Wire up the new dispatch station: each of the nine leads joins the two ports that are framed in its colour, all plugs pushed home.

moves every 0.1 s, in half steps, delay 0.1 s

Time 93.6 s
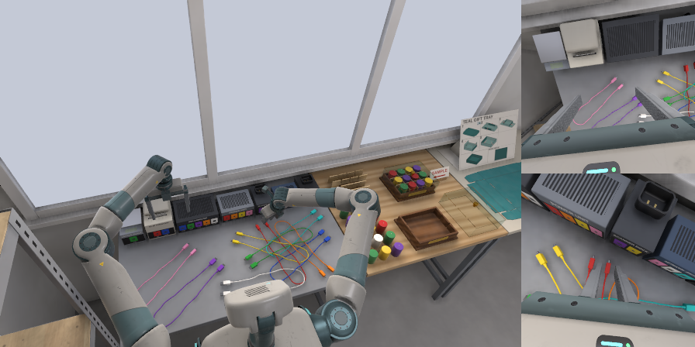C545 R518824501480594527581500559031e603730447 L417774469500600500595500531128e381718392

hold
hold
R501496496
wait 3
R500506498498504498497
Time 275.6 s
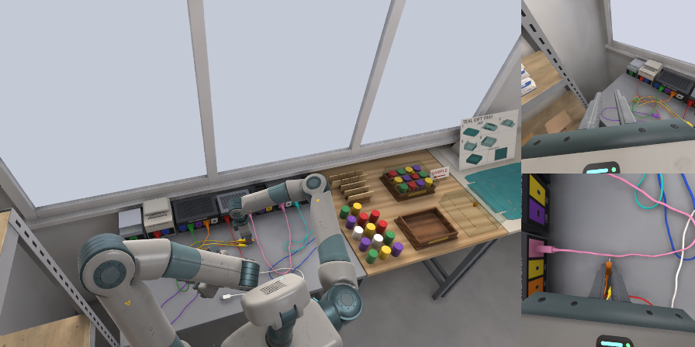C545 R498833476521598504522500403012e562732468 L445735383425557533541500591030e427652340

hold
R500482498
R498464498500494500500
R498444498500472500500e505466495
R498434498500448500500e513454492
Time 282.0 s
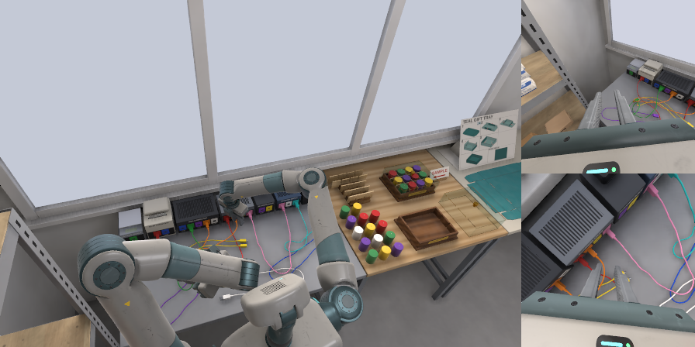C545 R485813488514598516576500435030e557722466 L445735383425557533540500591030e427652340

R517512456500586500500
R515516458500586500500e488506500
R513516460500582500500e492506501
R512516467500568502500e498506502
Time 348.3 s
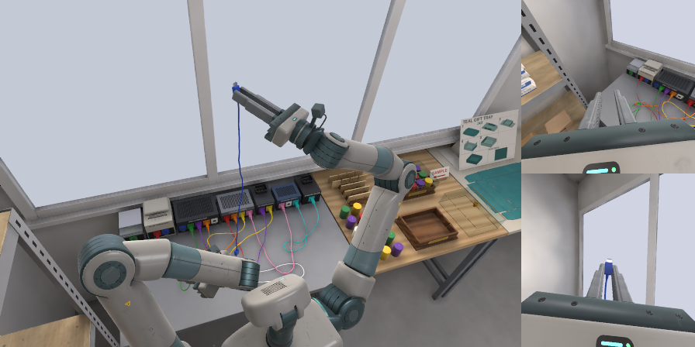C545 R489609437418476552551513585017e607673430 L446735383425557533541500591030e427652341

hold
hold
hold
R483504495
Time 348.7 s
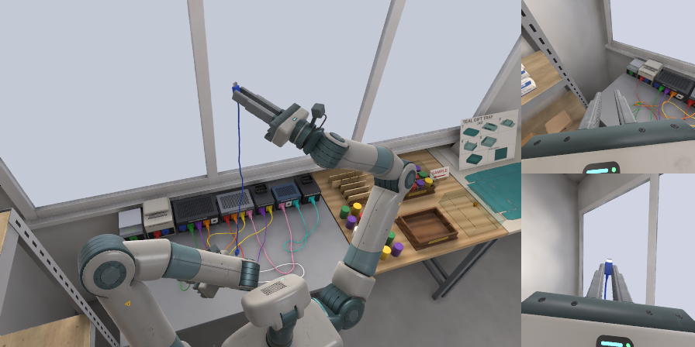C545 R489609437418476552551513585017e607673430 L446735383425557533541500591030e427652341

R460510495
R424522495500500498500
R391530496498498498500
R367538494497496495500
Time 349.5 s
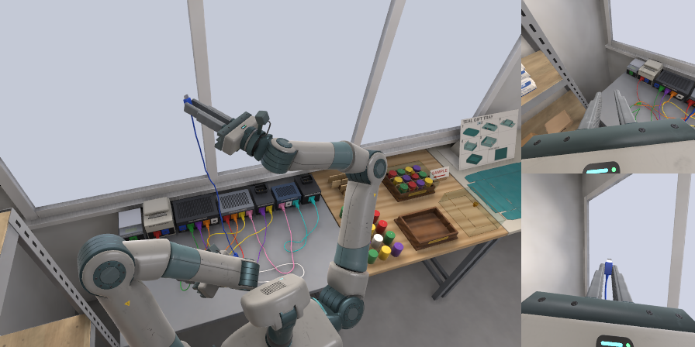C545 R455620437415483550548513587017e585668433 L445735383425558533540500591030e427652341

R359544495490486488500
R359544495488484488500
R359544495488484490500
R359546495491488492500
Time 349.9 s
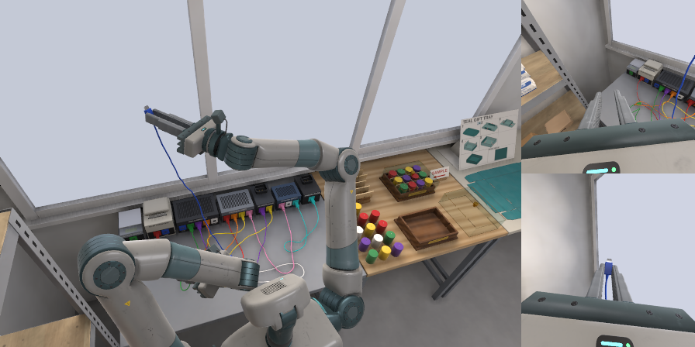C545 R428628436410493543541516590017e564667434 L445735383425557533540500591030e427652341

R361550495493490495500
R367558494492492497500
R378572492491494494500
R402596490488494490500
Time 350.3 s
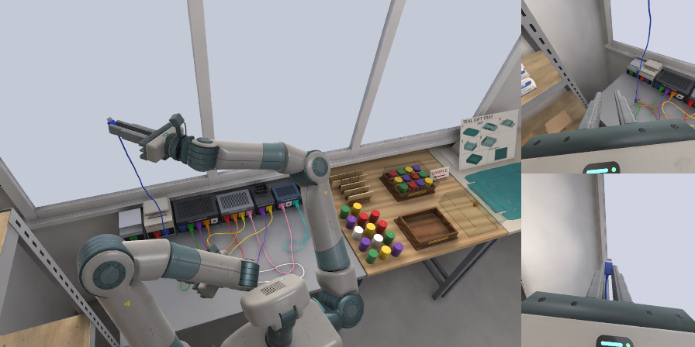C545 R400640435407500537536520591017e538672433 L445735383425558533540500591030e427652341

R429616486484496485500
R458632483481496479500e464530510
R477640478480498474500
R494640463479498470500
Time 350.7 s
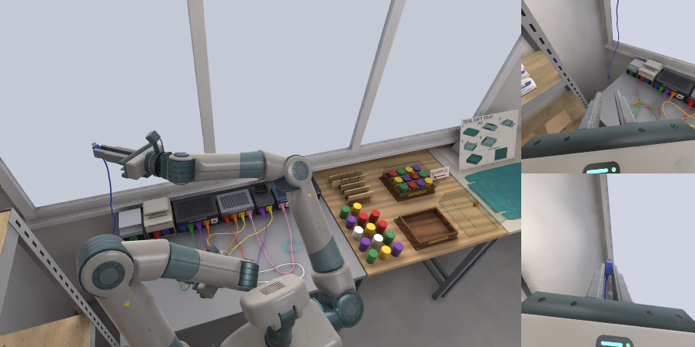C545 R389663432407515534537525589017e530677434 L445735383425558533541500591030e427652340

R507638448477496468500
R517632436477496468500
R526626427475496465500
R531626424476496464500
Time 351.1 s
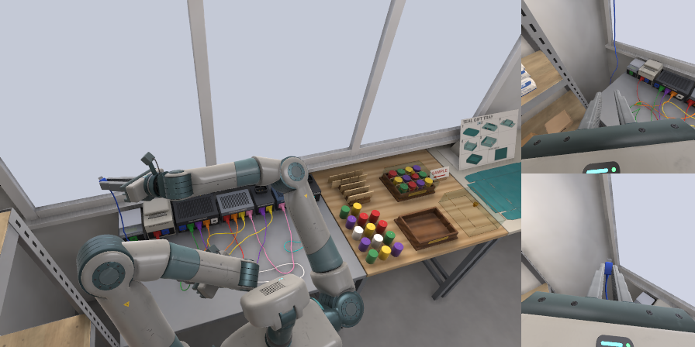C545 R390685424411534529540530587017e528680435 L445735383425558533541500591030e427652340

R530618428476496464500
R520582451484498475500
hold
R505508493
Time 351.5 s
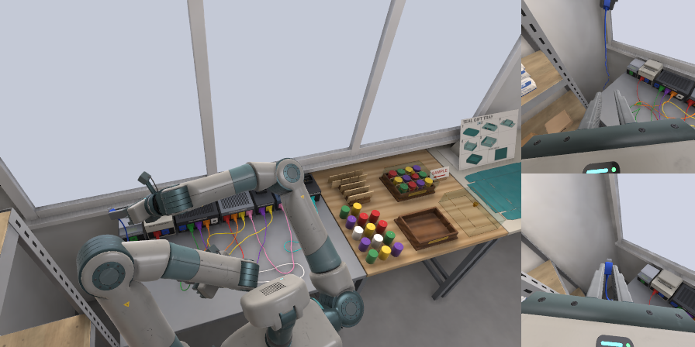C545 R395704413419554522544532584017e525682435 L445735383425558533541500591030e427652340

hold
R504496499
R504496499500500500500
hold
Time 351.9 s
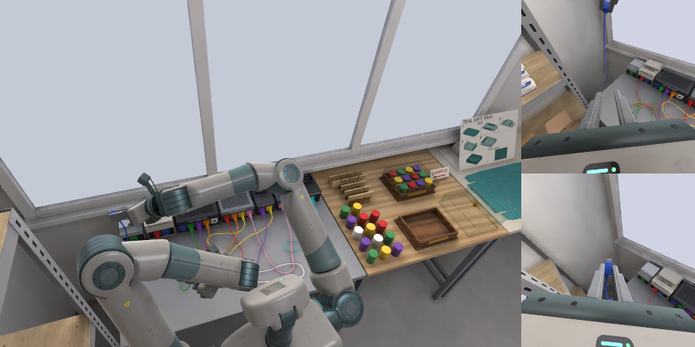C545 R395705413419555522545532584017e524682435 L445735383425558533541500591030e427652340

hold
hold
R514546488490502484500
R528598480483506471500
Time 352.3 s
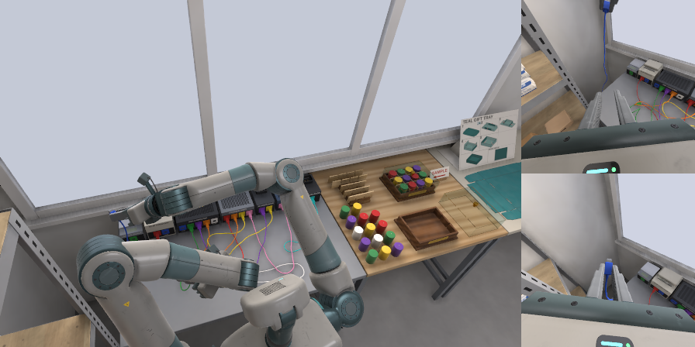C545 R395705412419555522545532583017e524682435 L445735383425558533541500591030e427652340

R536634488478512460500e471526505
R539640507479516456500e467530505
R540638527481522454500e463532502
R542636541486528453500
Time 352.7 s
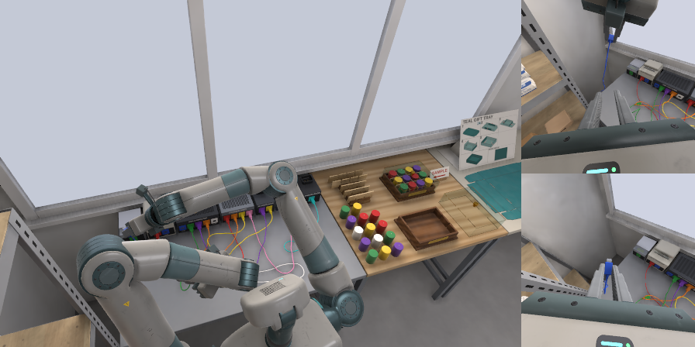C545 R401728412437575519559530575017e520685435 L445735383425558533540500591030e427652340

R538632551491536456500
R533630556497540459500
R524628565504542466500
R516624576509540473500
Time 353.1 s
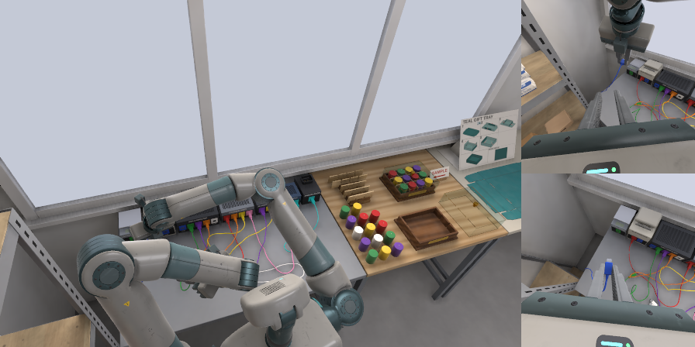C545 R407753422465590526580514558017e512692434 L445735383425558533540500591030e427652340

R506620584511534482500
R501614589512530490500
R497612593513524494500
R494612594512520498500
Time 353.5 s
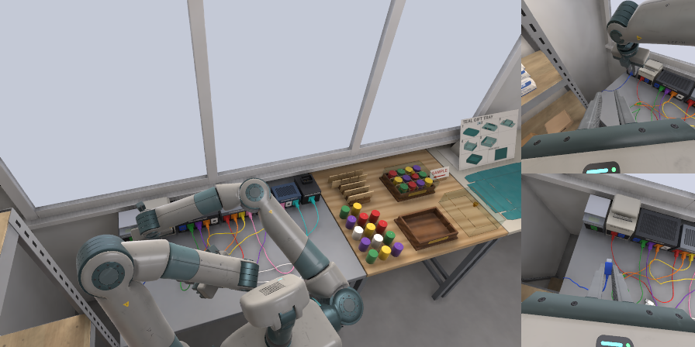C545 R407776437483591537592501540017e502702433 L445735382425558533540500591030e427652340

R492612594512516500500
R492612594510512504500e479578517
R493614592507508505500e485578518
R491614590505504505500e487588518
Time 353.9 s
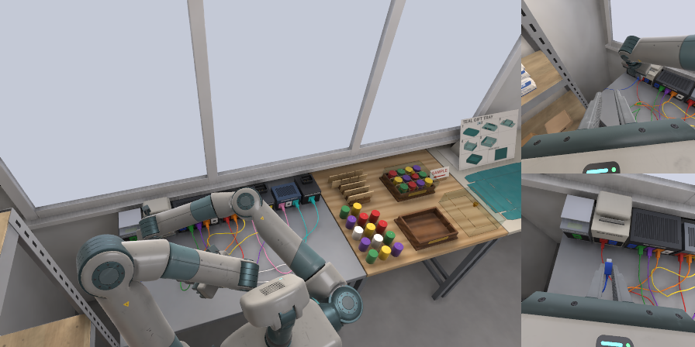C545 R405799457487589545595499530017e496719436 L445735382425558533541499591030e427652340

R489614581503502505500e488594514
R486608571
R487588553
R492562537
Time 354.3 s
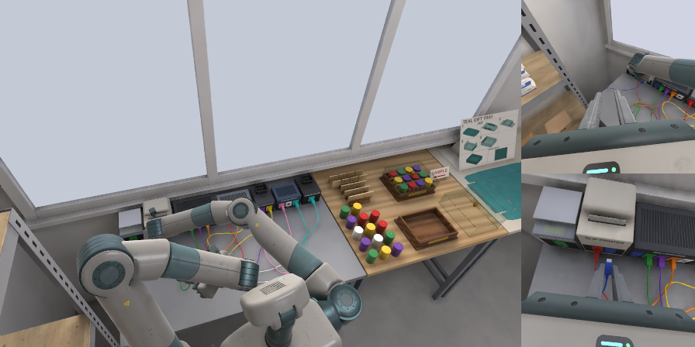C545 R403818469487588545596500528017e494731437 L445735383425558533541500591030e427652340

R494536521502498502500
R498520512
hold
hold
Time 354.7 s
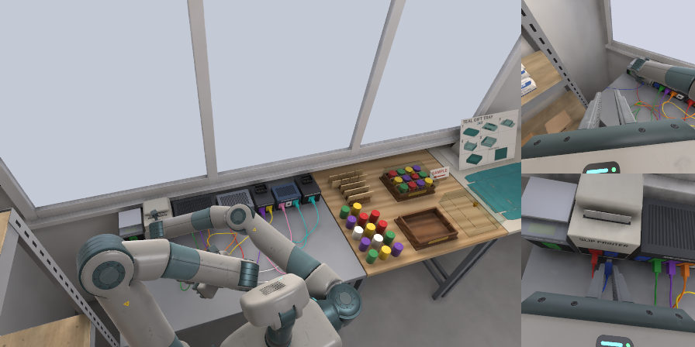C545 R402825473486588546596500529017e492740437 L445735382425558533541500591030e427652340

R502498500
hold
hold
hold
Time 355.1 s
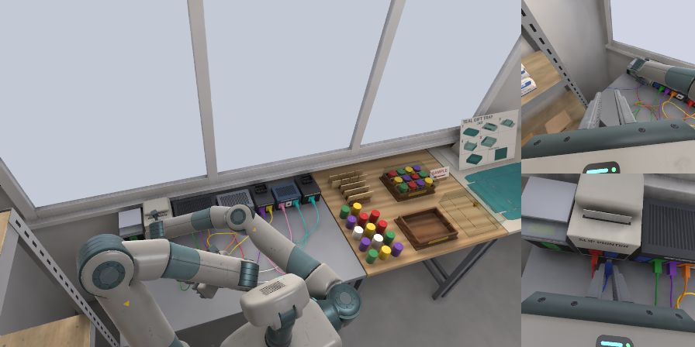C545 R401825474486588546596500529017e492740437 L445735382425558533541500591030e427652340

hold
R504496501
R506496501
R506496501
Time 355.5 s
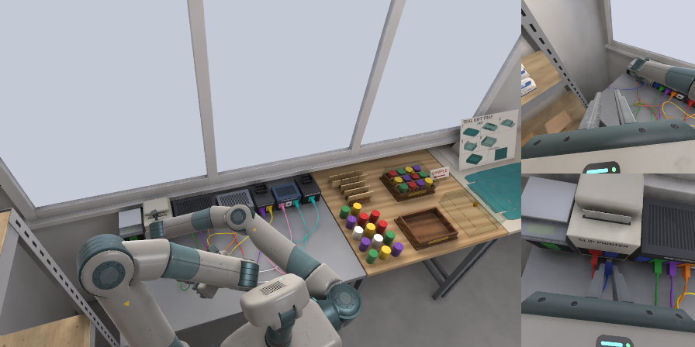C545 R402825474486588546596500529017e492740437 L445735382425558533541500591030e427652340

hold
hold
hold
hold
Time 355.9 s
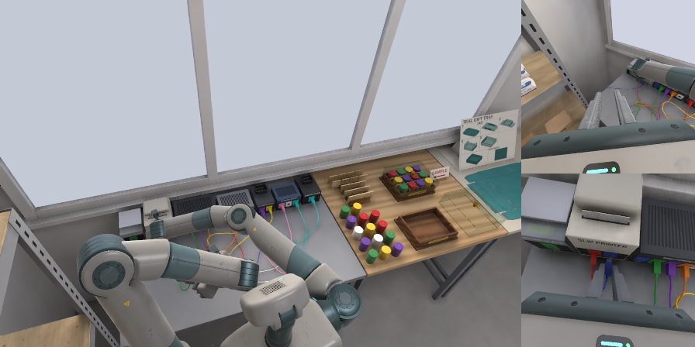C545 R402825474486588546596500529017e493740437 L445735382425558533541500591030e427652340

hold
hold
hold
hold
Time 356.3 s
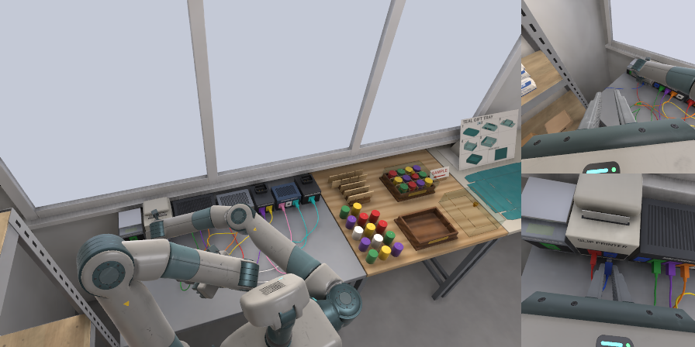C545 R402825474486588546596500529017e493740437 L445735382425558533541500591030e427652340

hold
hold
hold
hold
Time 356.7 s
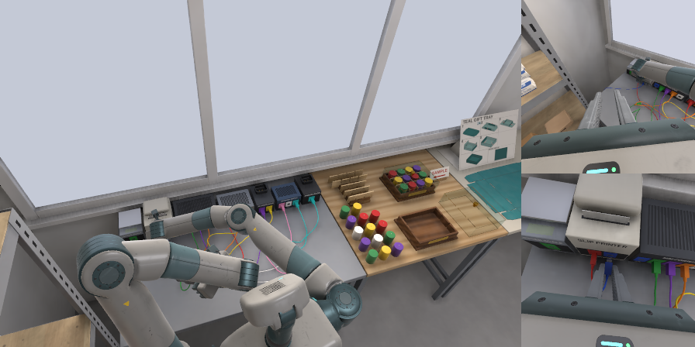C545 R402825474486588546596500529017e493740437 L445735382425558533541500591030e427652340

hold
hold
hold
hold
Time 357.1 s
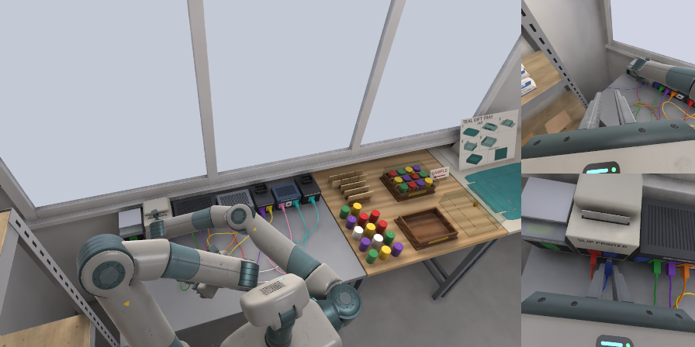C545 R402825474486588546596500529017e493740437 L445735382425558533541500591030e427652340

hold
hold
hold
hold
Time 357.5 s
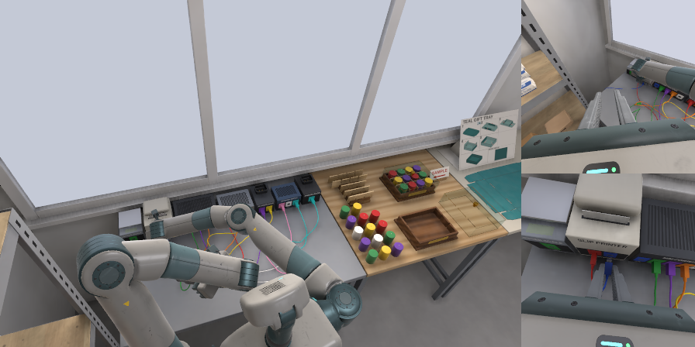C545 R402825474486588546596500529017e493740437 L445735382425558533541500591030e427652340

R501498504
R500498510
R499498516
R499498516
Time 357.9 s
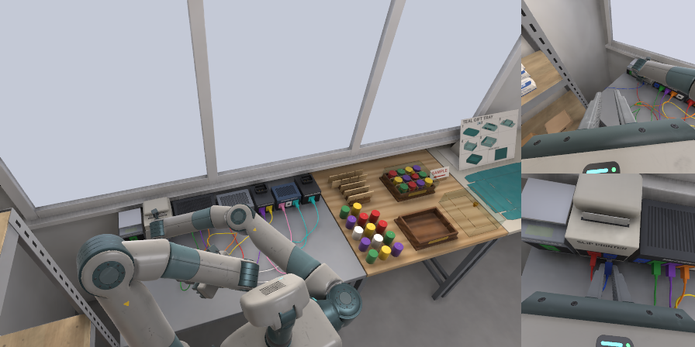C545 R402825475486588546596500529017e492740437 L445735382425558533541500591030e427652340

R497498518
R497498520
R496498524
R495498528
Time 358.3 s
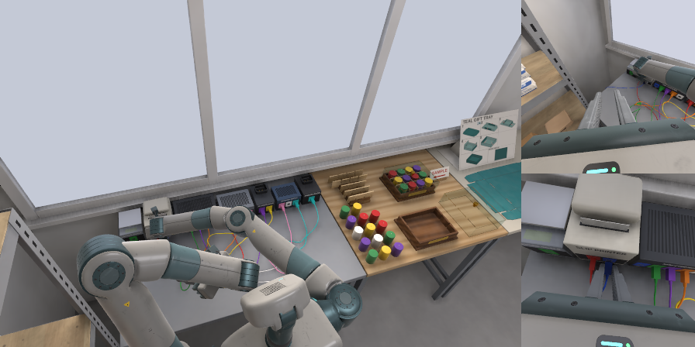C545 R401825477486588545596500529017e492742436 L445735382425557533540499591030e427652340

R495500530
R495500530
R496500526
R496500522
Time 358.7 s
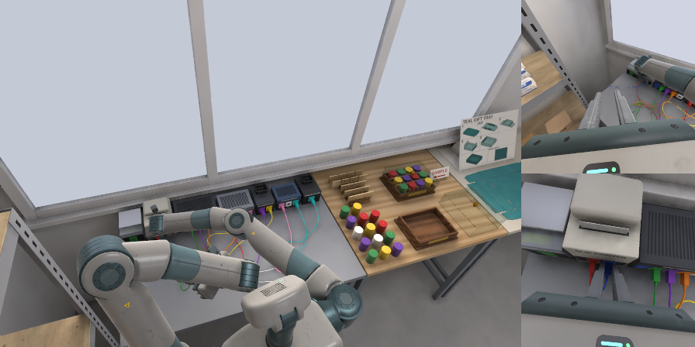C545 R401825478487589544596500529017e490743435 L445735382425557533540499591030e427652341

R500500514
R501500506
R504500503
R504498499
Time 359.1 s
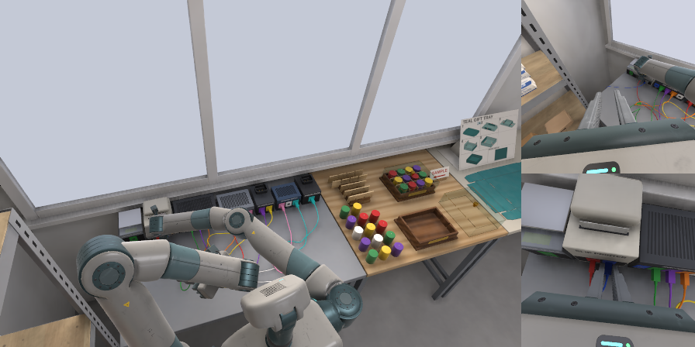C545 R401825478486588545596500529017e491743435 L445735383425558533541500591030e426652341

hold
hold
hold
hold
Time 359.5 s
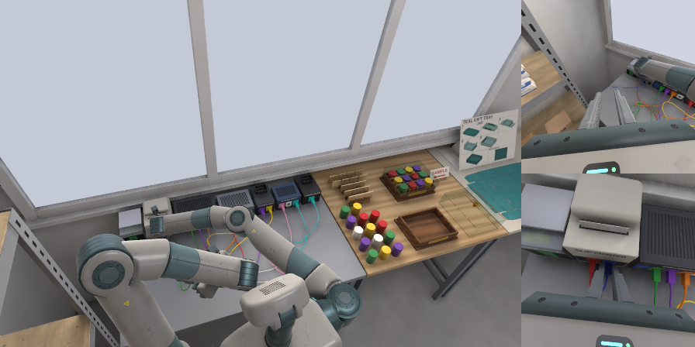C545 R401825478486588546596500529017e492742436 L445735383425558533541500591030e427652341

hold
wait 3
R502498498
R505498497
R505498493
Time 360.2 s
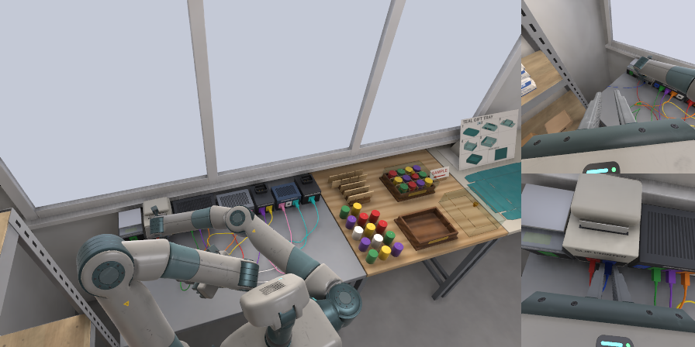C545 R401825478486588546596500529017e492742436 L445735382425558533541500591030e427652340

R506498487
R509498481
R511498473
R514498466
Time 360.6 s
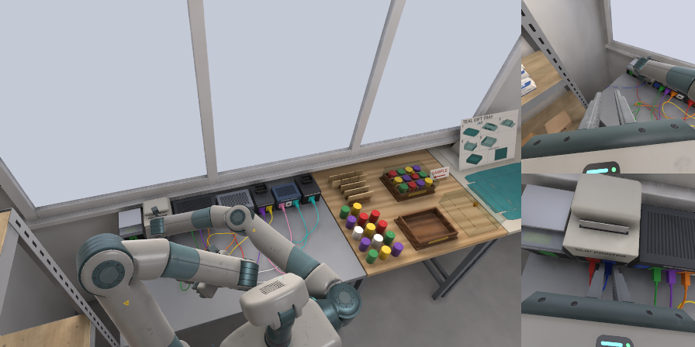C545 R401825478485587547596501529017e492741437 L445735383425558533541500591030e427652340

R514498462
R515496460
R512484467
R510470465
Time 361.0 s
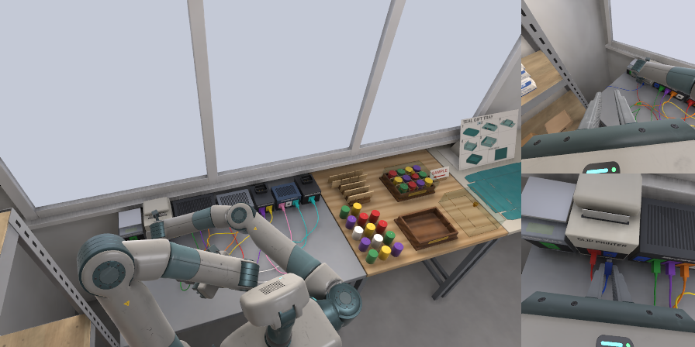C545 R403825473485587547596500529017e493739438 L445735382425557533541499591030e427651340

R512438449498500498500
R514406438497500495500
R507374436493494495500
R499360445490488498500
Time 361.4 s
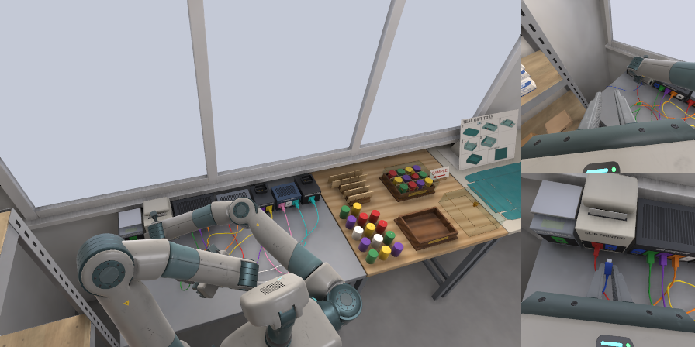C545 R404816465486588546596500529017e495730438 L445735383425558533540500591030e427652340

R491352454489478506500
R490352460489470516500
R488350462496468524500
R490350462501470531500e572422520
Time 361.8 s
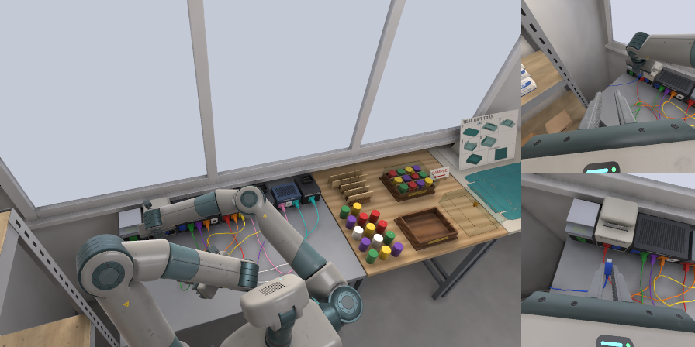C545 R403790456479590538591504540017e501715439 L445735382425558533541499591030e427652340

R488348460507472534500
R488348460511474534500
R487350459514474535500
R486352461516474535500
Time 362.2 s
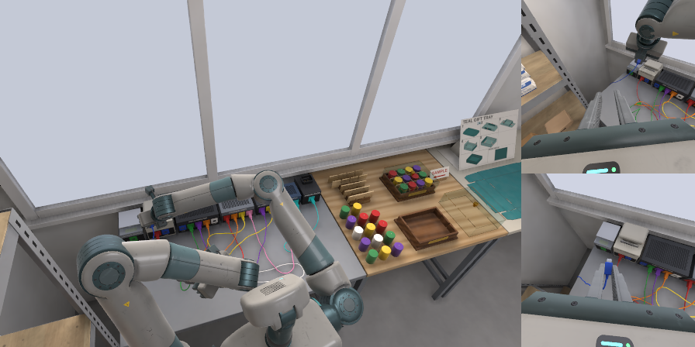C545 R401763449455582535580520557017e514701442 L445735382425558533541500591030e427652340

R486352461518474536500
R488350462520476536500
R488350462528480539500
R488350462536484542500
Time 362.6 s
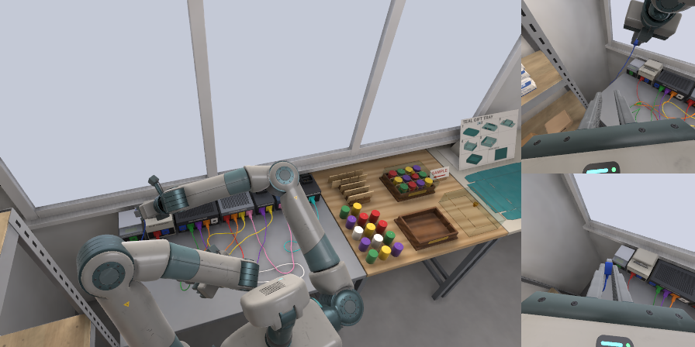C545 R398732441430563535562529572017e527689442 L445735383425558533541500591030e427652340

R490350460538490541500e528450478
R494350463533498534500e518446466
R502356466524506524500e510442455
R511368473516510515500
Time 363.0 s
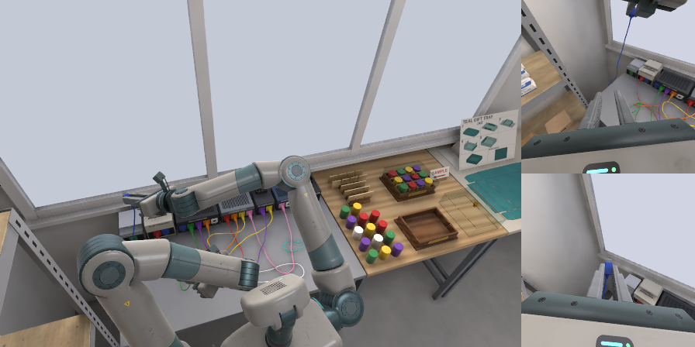C545 R396708435417539540552527581017e531682439 L445735383425558533540500591030e427652340

R517392481509508508500
R522418489
R527442498
R528452503
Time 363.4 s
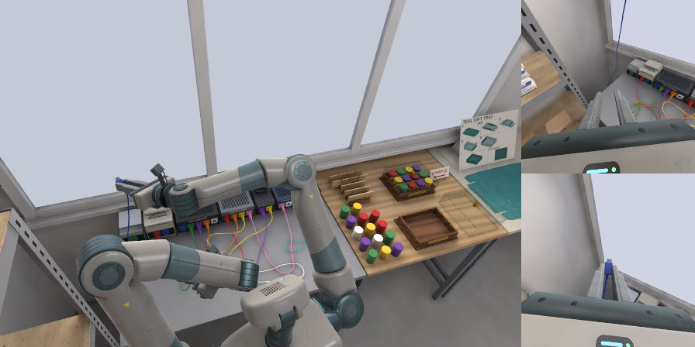C545 R398688431417530547554524581017e533673431 L445735382425558533540499591030e427652340

R530456503
R530460501
R522474500
R512486498
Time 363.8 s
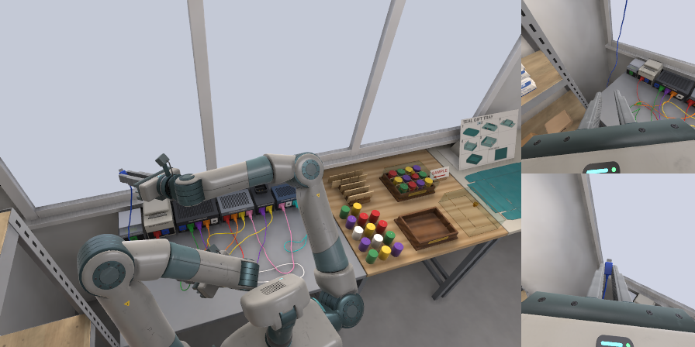C545 R403680432417530547554524581017e538670430 L445735383425558533540500591030e427652340

R504496499
hold
hold
hold
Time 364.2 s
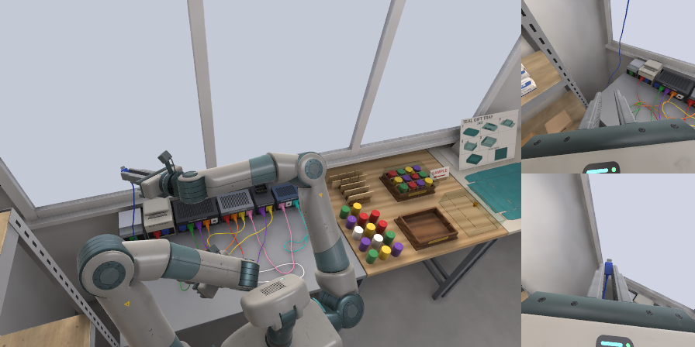C545 R404679432417530547554524580017e539670430 L445735383425558533541500591030e427652340

hold
R503498496
hold
hold
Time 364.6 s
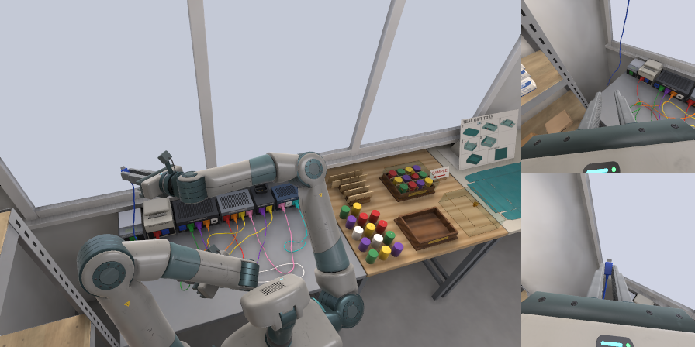C545 R405679432417530547554524580017e539670430 L445735383425558533541500591030e427652340

hold
R514486498
R526474500
R538468502
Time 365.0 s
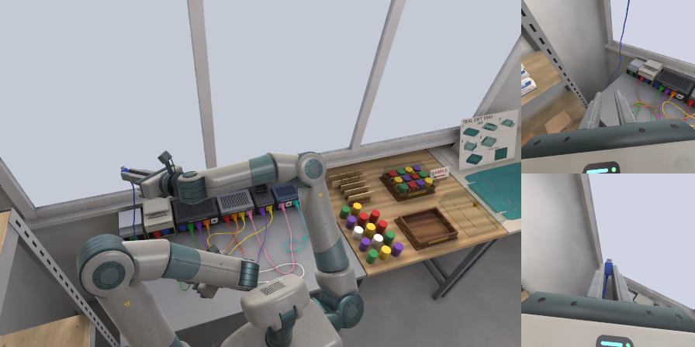C545 R405678432417530547554524581017e541669430 L445735383425558533541500591030e427652340

R544470505
R548476506
R548484506
R550490506
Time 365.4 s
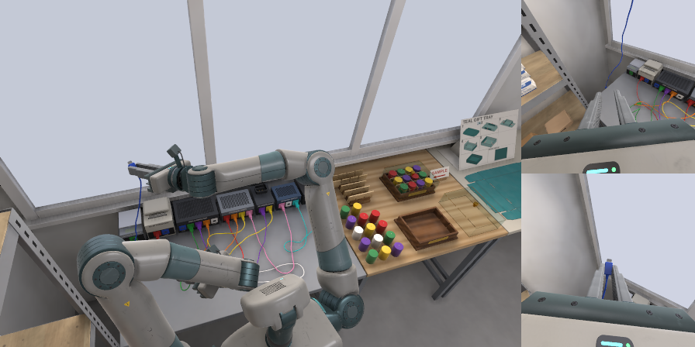C545 R412673433417530547554524581017e546668431 L445735383425558533541500591030e427652340

R550494506
R550498504e545498510
R550502506e547500508
R550506506e545504510
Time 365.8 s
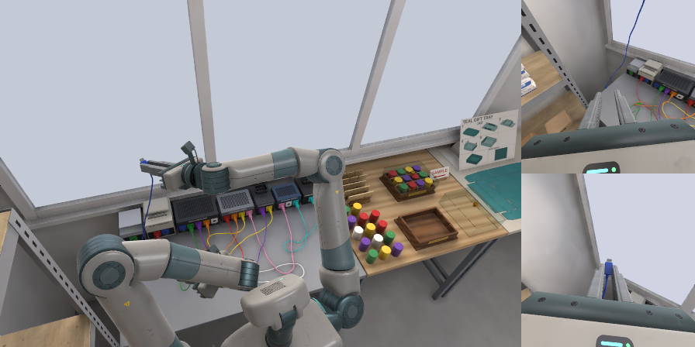C545 R421672435417530547554524581017e554668433 L445735383425558533541500591030e427652340

R550508506
R550508506
R548506506
R548506504
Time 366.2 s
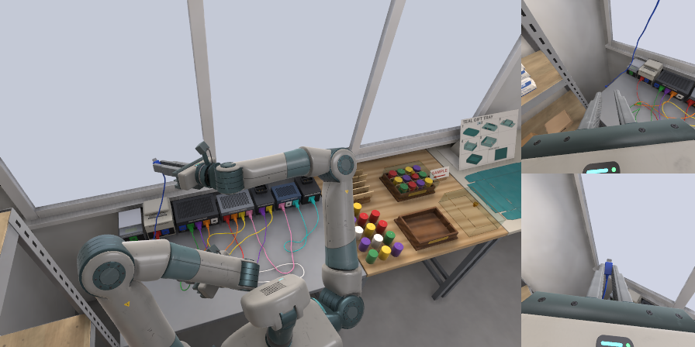C545 R431674437417530547554524581017e565669436 L445735383425558533541500591030e427652340

R544506503
R534506502
R524504502
hold
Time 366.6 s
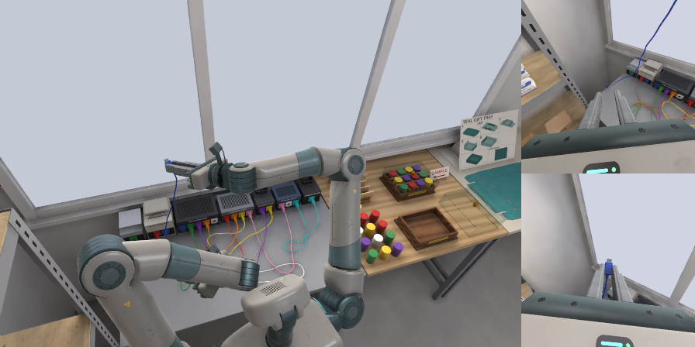C545 R437675438417530547554524581017e571670437 L445735383425558533541500591030e427652340

hold
R501498496
hold
hold
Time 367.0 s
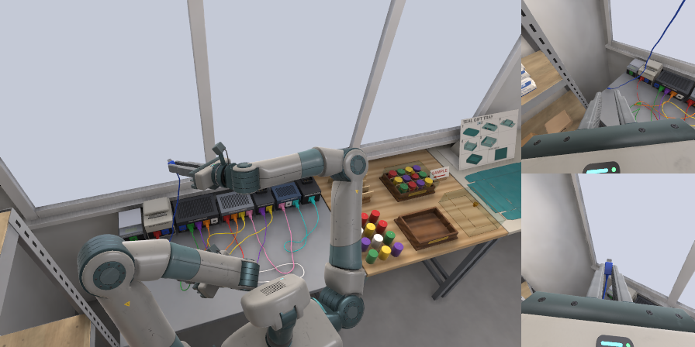C545 R439676438417530547554524580017e572671438 L445735383425558533541500591030e427652340

hold
hold
hold
R498498498
